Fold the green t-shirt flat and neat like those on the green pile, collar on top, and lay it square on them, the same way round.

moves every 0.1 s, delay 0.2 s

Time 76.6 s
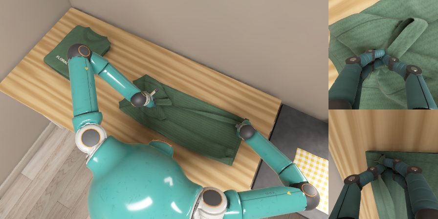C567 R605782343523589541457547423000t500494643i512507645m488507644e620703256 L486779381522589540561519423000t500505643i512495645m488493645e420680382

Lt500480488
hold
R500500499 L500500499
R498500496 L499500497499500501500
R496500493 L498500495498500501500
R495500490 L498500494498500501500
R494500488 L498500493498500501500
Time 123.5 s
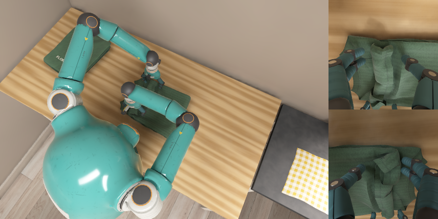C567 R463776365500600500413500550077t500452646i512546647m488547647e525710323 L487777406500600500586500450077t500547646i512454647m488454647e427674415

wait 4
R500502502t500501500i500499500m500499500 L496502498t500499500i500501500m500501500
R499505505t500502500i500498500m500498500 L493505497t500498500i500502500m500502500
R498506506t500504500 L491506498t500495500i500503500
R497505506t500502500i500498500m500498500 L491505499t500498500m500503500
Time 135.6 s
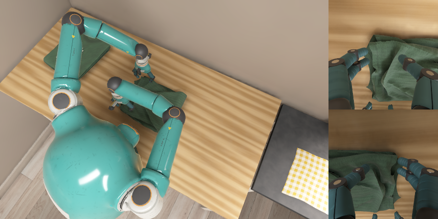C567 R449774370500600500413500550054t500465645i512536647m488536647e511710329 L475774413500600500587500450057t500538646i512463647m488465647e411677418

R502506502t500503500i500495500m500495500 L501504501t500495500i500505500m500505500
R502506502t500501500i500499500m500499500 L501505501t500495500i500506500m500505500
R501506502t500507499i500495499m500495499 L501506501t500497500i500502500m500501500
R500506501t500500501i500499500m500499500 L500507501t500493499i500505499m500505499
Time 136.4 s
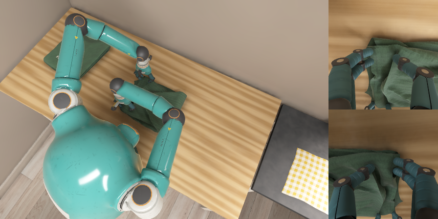C567 R450779371500600500413500550035t500474645i512527646m488527646e511713329 L475779413500600500587500450038t500528645i512473647m488474646e413679419

R499507500t500499500i500499500m500499500 L500507501t500497500i500502500m500502500e504502500
R500507500t500496500i500502500m500502500 L500507500t500495499i500504499m500504499
R501504500 L501504499t500497499i500502499m500503499
R502502499t500495500i500504500m500504500 L501502499t500503500i500498500m500497500
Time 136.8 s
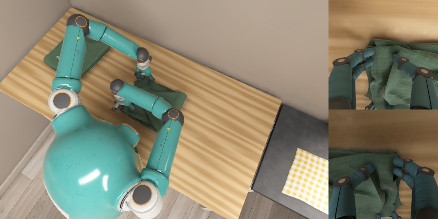C567 R450782371500600500413500550037t500473645i512527646m488527646e510715329 L475782414500600500587500450033t500525645i512475646m488475646e414680419

R503500498 L502500499t500508501i500493501m500493501
R503500498t500494500i500504500m500504500 L503500499t500507501i500495501m500495500
R503500499t500494500m500503500 L503500499t500510501i500493500m500493500
R502501499t500493500i500504500m500504500 L502500498i500496500m500496500
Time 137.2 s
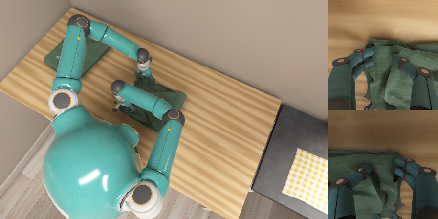C567 R451782371500600500413500550045t500468645i512531646m488531646e511715328 L476782413500600500587500450041t500529645i512471647m488471647e415680419

R502501498t500493500i500504500m500504500 L502500498t500511500i500494500m500494500
R502500498t500493500i500505500m500505500 L503500499
R503500499t500493500i500504500m500504500 L503500499t500509500i500495500m500495500
R503500499t500493500i500505500m500505500 L503501498t500508500i500495500m500495500
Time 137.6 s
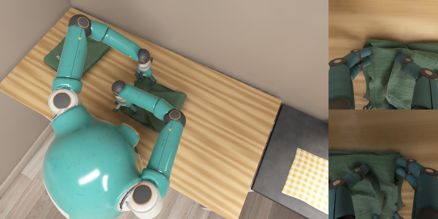C567 R452783370500600500413500550057t500461645i512535646m488535646e512715328 L477782413500600500587500450056t500539645i512466646m488466647e416680419

R503500499 Lt500507500i500495500m500495500
R503500498t500494500i500505500m500505500 L502500499t500507500i500494500m500494500
Rt500495501i500504500 L503500499
R502500499t500494500i500505500m500505500 L503500498t500506499i500494500m500494500
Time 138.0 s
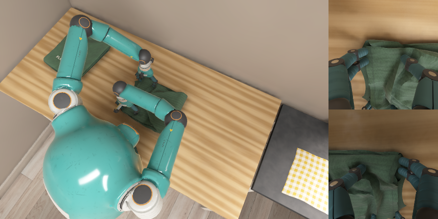C567 R453783370500600500413500550068t500455645i512540646m488540646e514715327 L478782412500600500587500450069t500546645i512461646m488461647e417680419

R503500499t500496500i500504500 L503500498i500496500m500496500
R503501499t500497500 Lt500503500
R501503499t500499500 L502503500t500501500
R500505499t500500501 L501505500t500499501
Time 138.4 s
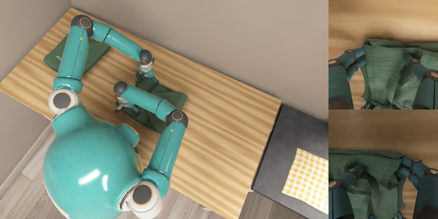C567 R454783369500600500413500550077t500450645i512544646m488544646e515715327 L479782411500600500587500450079t500551645i512456646m488456647e418681419

Rt500501500 L500504500t500498500
Rt500502500 Lt500497501
R500501500t500502500
Rt500503500 Lt500497501
Lt500496500
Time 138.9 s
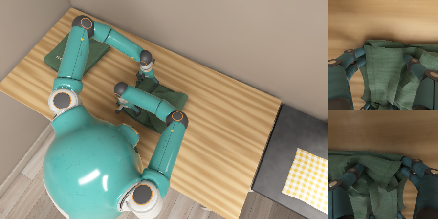C567 R454784369501600500413501550076t500452645i512545646m488544646e515716327 L479783411501600499587499450076t500549646i512455646m488455647e418681419

Ri500501500m500501500 Li500499500m500499500
R500502500499500499500 L499502500500500499500
R500502500499500498500t500502501m500502500e495496503 L500503500499500498500
R500503500499500497500t500502501 L499503501498500497500i500499500m500499500
R501503500498500498500i500499500m500499500 L499502501498500497500t500499500i500501500m500501500
R501502499499500499500t500504500i500496500m500496500 L500502499499500498500t500496500i500504500m500504500
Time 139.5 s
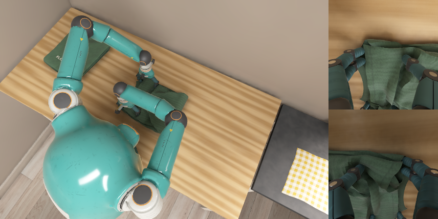C567 R454784369504600498413504550075t500453646i512545646m488545646e513714328 L480784411504600498587495450075t500547645i512455646m488455647e417682419

R502502499t500509499i500493500m500492500 L501502499499500499500t500491500i500507500m500507500
R503502499t500516498i500487499m500486499 L502501499t500484498i500513499m500513499
R503502499499500500500t500525496i500481498m500480498 L502501499t500478497i500517498m500517498
R502502499t500520496 L502501499i500514498m500515498
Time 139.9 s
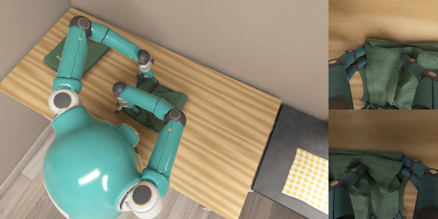C567 R455784368505600497413505550063t500459645i512539646m488540646e513714328 L480784411507600496586492450063t500540645i512461646m488460646e415682419

R501502499t500512498 Lt500489499i500509499
R502501499500500499500t500501500i500499500m500499500 L501501500500500500500t500499500i500501500m500501500
R502501499t500494502i500504501m500505501 L502501499500500499500t500506502i500496502m500496502
R502501499t500487503i500510502m500510502 L502501499t500511502i500491502m500491502
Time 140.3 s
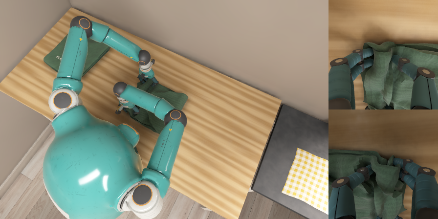C567 R456785368506600496413507549032t500476642i512526645m488525644e513714328 L481784410507600496586492450035t500525643i512473645m488474645e416683419

R502501499t500490503i500506502m500507502 L502500499t500509502i500494501m500494501
R503501498t500490502i500506501m500506501 L503501499499500500500t500508501
R503502498t500496502i500502501m500502501 L503501498t500504501i500501500m500501500
R503502499499500499500t500497501 L503501499500500499500t500498500i500502500
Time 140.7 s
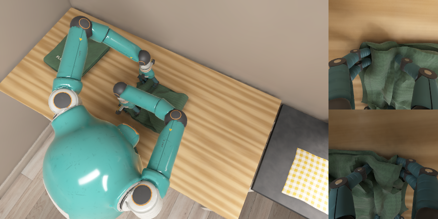C567 R457784367506600497413507549049t500467645i512533647m488532646e514714327 L482784410507600495586491450050t500534645i512466646m488466646e416683419

R502502499t500503500i500497500m500498500 L503501499500500499500t500492499i500506499m500506499
R503503499t500511498i500491499m500492499 L503501499t500485497i500511498m500511498
R503503498t500519495i500484497m500486497 L503501499t500478494i500517496m500517496
R503502498t500526491i500478495m500480495 L502501499499500499500t500479493i500516496m500517496
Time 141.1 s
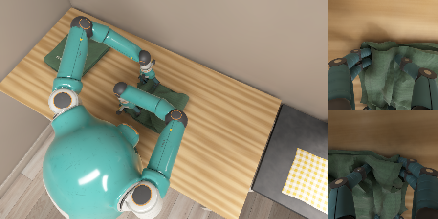C567 R457784367507600496413508549046t500468645i512533647m488531646e514714327 L483784409508600495586490450040t500528644i512471646m488471646e417683419

R502502499499500499500t500521493m500483496 L502500499t500486496i500512498m500512498
R502501500t500512497i500489498m500489498 L501500499500500499500t500495500i500506500m500505500
R501500499500500499500t500504500i500495499m500495500 L502500499500500499500t500498501i500503501m500502501
R502500499t500500502i500499501m500499501 Lt500501502i500501501m500500501
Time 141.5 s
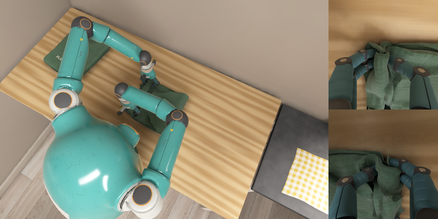C567 R459785366508600495413509549011t500488640i512516643m488516643e515714327 L484784409510599494586489450015t500514641i512482644m488483644e417683419

R502501499499500499500t500494503i500503502m500503502 L502501499499500499500t500505502i500498501m500498501
R502501499t500491504i500505502m500505502 L503501499t500507503i500497502m500496502
R502501499499500499500t500494503i500503502m500503502 L502501499499500499500t500505502
R503502498t500495502 L502501499499500498500t500499501i500501500m500501500
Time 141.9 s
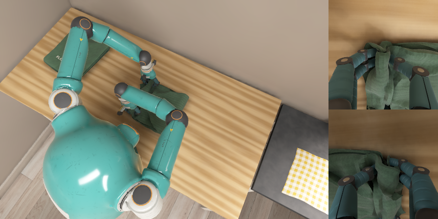C567 R459784366509599494414511549019t500483643i512519646m488519645e514714327 L484784408511599493586487450022t500519644i512479646m488480646e417684419

R503502498499500499500t500499502i500498501m500498501 L502501499t500494498i500506498m500505498
R503502498499501498500t500504499i500496499m500497499 L502502499499500499500t500488496i500511497m500510497
Rt500511496i500491497m500491497 L502502499499500498500t500482493i500515495m500515495
R503503499499500498500t500519492i500485494m500485494 L502501500t500480491i500517494m500517494
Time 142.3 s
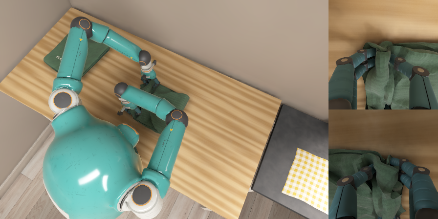C567 R460784365511599494414512549021t500481645i512519647m488519646e514713327 L485784408513599492586485451018t500516643i512482646m488482645e416684420

R503502499499500498500t500520491i500483494m500484494 L502500499t500480490i500517493m500516494
R502501499499500498500t500519491i500484494m500484494 L502501499t500480490m500515494
R501501499498500498500 Lt500481491i500516494
Rt500517492i500486495m500486495 L502501500m500514495
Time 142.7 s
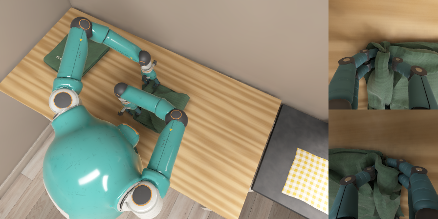C567 R461785365513599492414515549008t500488643i512513644m488513644e514713328 L486784407515599492585483451010t500513643i512485645m488487644e416684420

Rt500516493i500487496m500487496 Lt500482491i500515494
Rt500515493i500488496m500488496 Lt500483492i500515495
Rt500518491i500486494m500486495 Lt500481491i500516494
Rt500521489i500483493m500483493 Lt500480490i500518493m500516494
Lt500479489
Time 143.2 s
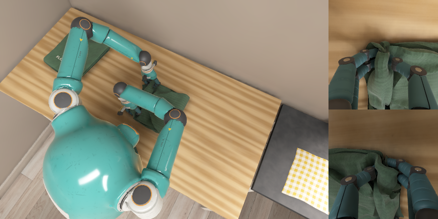C567 R461784365514599491415517549007t500488643i512513645m488513645e513713328 L486784407514599492585483451009t500512643i512485645m488487645e416684420

Lm500517493
Rt500521489
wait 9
R504498498500500500500 L503498499
R507494496501500501500 L506494497
R508490495 L509490495501500501500i500518493
R509487495501500502500 L510488495501500502500t500479489i500518493
R510485494501500502500 L511485495501500503500
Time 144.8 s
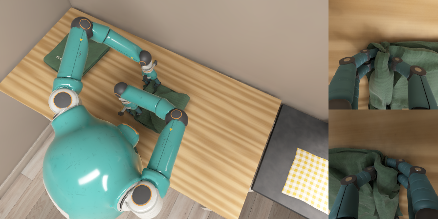C567 R463783364514599492414516549007t500488643i512513645m488512645e516712327 L488782406514599492586483451008t500512643i512485645m488488645e418683419

R511485494501500503500 L512484494501500503500e514489495
R512484493501500503500 L513483493502500502500
R512483493501500503500 L513482493502500502500
R512483493501500502500 L512482493501500503500
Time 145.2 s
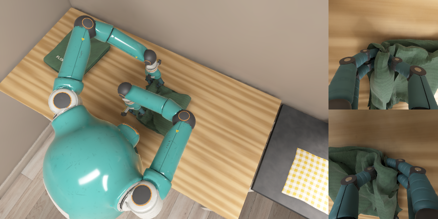C567 R467776361510599494414512549007t500488643i512513645m488512645e524708323 L492776404510599494586488451008t500512643i512485645m488488645e423679417

R513482493501500502500 L513482493501500503500
R513482493501500503500 L514482493502500503500
R513482492501500503500m500483493 L513483493502500503500
R512483492501500503500 L512483493501500503500
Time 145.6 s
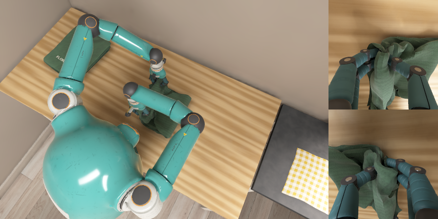C567 R473768358507600496413508550007t500488643i512513645m488512645e532705319 L498768401506600496587492450008t500512643i512485645m488488645e429675415

R511484494501500502500t500522489 L511484494501500502500
R510486495501500502500 L510485495501500502500i500519492
R509487495501500502500 L509487495501500502500
R508489495t500522488i500482492 L508489495501500502500
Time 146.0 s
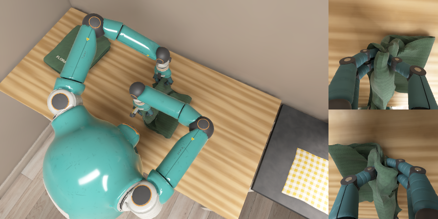C567 R478761355503600498413503549007t500489643i512513645m488512645e539702314 L503761398503600498587497450008t500511643i512485645m488487645e434672412

R506491496500500501500m500482492e508493494 L507491496501500502500
R503495498500500501500e505494496 L504495498
Lm500517493
hold
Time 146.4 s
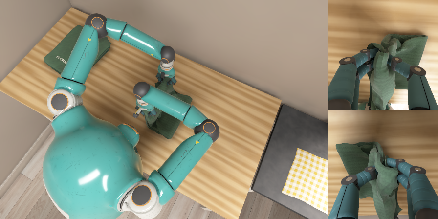C567 R481757354500600499413501550007t500489644i512513645m488513645e542699311 L506757396500600500587500450008t500511643i512485645m488487645e437671410

hold
Lt500479489
hold
hold
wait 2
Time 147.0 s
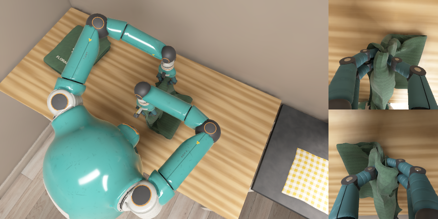C567 R481757354500600499413501550007t500489644i512513645m488513645e542699311 L506756396500600500587500450008t500511643i512485645m488487645e437671410

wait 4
R501499499 L501499500
R505493497 L505493498
R510487495 L509487495
R512484493 L511484493e508491493
R512485493 L511485493
R512485493 L512484494
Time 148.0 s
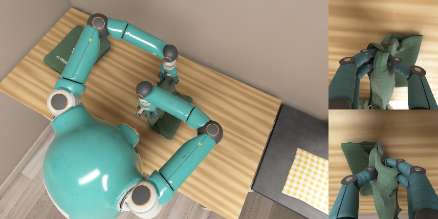C567 R484752352500600499413501550007t500489644i512513645m488513645e545697309 L509752394500600500587500450008t500511643i512485645m488487645e439669409

R512484493 L512484494
R512484493 L512484493
R511485493 L512484493
R511484494 L512485494
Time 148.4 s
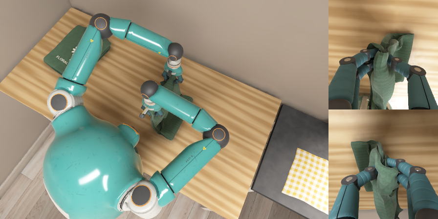C567 R490745349500600500413501550007t500489644i512513645m488513645e549693304 L514745391500600500587500450008t500511643i512485645m488487645e443666406

R512484494 L512485494
R511485494 L511484493
R511485493 L511484493
R512484493 L512485493
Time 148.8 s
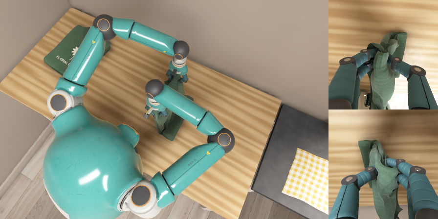C567 R494739346500600500413500549007t500489644i512513645m488513645e552690299 L519738388500600500587500450008t500511643i512485645m488487645e447664403

R512484493 L512485494
R512485494 L512484494
R511485494 L512484494
R511484493 L511484493
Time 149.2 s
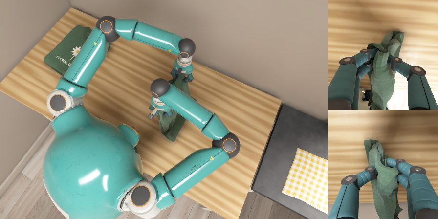C567 R500732343500600500413501549007t500489644i512513645m488513645e554686294 L524732386500600500587500450008t500511643i512485645m488487645e451663399

R512484493 L511484493
R512484493e504483485 L512484493
R511484494e503477483 L511484494
R507483496e501481488 L508483496
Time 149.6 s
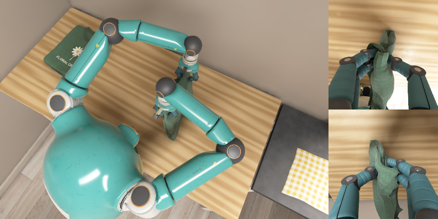C567 R505725340500600500413501549007t500489644i512513645m488513645e557682289 L529725383499600500587500450008t500511643i512485645m488487645e455661394

R503482498 L503482498
R501481499 L501481499
R499480499 L500480500
R498481500e496483497 L498480500
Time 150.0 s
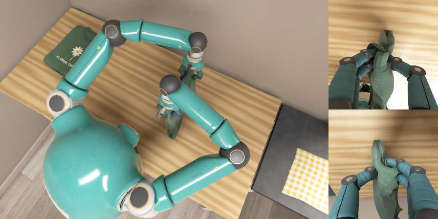C567 R507717339500600499413501549007t500489644i512513645m488513645e556675286 L531717381499600500587500450008t500511643i512485645m488487645e457659391

R497481500e494478496 L496481500
R495481501e493481499 L494481502
R493482502500499500500e493486502 L492482503500499499500e491488499
R492484502500498500500 L489484504500497500500
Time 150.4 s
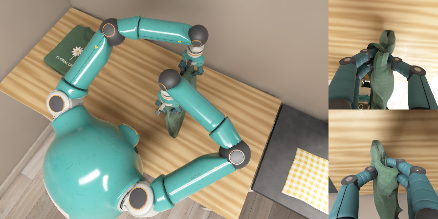C567 R505709339500600500413501549007t500489644i512513645m488513645e554667285 L530709382500600500587500450008t500511643i512485645m488487645e455656390

R491485503500497500500 L486485505500496500500
R491487503500495500500e492488504 L483488507500495500500
R490488504500494500500e492485501 L481488508500494500500
R490490504500493500500e492488503 L478490509500493500500
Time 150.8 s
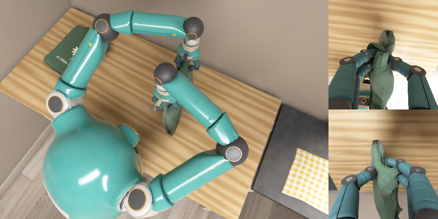C567 R502703340500600500411500545007t500489644i512513645m488513645e551663287 L524703384500600500589500455008t500511643i512485645m488487645e449651392

R490493505500491500500e494495506 L477493510500492500500
R491494505500490500500e493497509 L476494511500491500500
R491495506500490500500e493497509 L475495512500490501500
R492496507500489501500 L474497512499489501500
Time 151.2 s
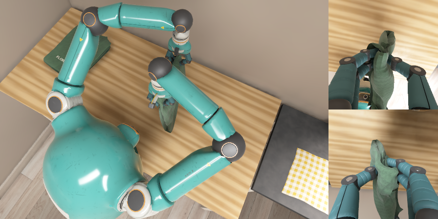C567 R498699342500600500406500533007t500489644i512513645m488512645e547659290 L514699388501600500594499466008t500511643i512485645m488487645e439648396

R493497507500488500500 L474496512500488500500
R494498507500488500500e494497506 L474497512500488500500
R494499508500488500500e492492504 L473498512500488500500
R494499510500487500500e491493506 L473499512500487500500
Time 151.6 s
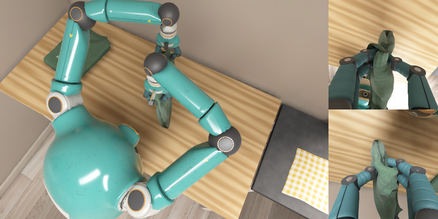C567 R495698345500600500401500517006t500489644i512513645m488512645e545659293 L503698394500600500598500483008t500511643i512485645m488487645e428647400

R494500511500487500500 L473500512500487501500
R495499511500487500500 L474499511500487501500
R496500512500488500500i500482492 L474501511499487501500
R495500513500488500500 L475500511499488500500
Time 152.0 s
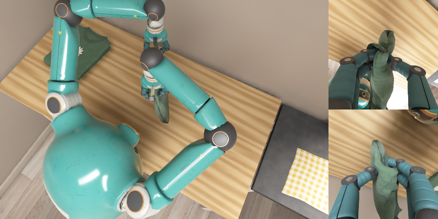C567 R492697350500600500400500498006t500489644i512513645m488512645e541657297 L491697399500600500600500502008t500511643i512486645m488487645e417646403

R494500513500488500500 L475500511500488500500
R494500514500489500500e490496508 L475500511500489500500
R495500514500489500500e489492506 L476500511500489500500
R494500515500490500500e488494508 L478500511500490500500e479502500
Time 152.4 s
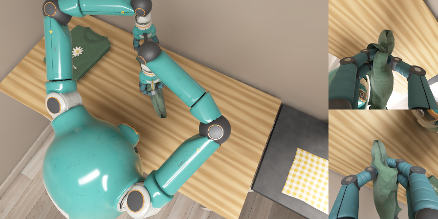C567 R490698356500600499402500481006t500489644i512512645m488512645e538658302 L480697404500600500598500519007t500511643i512486645m488487645e406648405

R493501515500491500500 L479500512500491501500
R492500516501492499500 L480499512500492501500
R492501516501493500500 L481502512500493500500
R492500516500495500500 L483501513500495500500
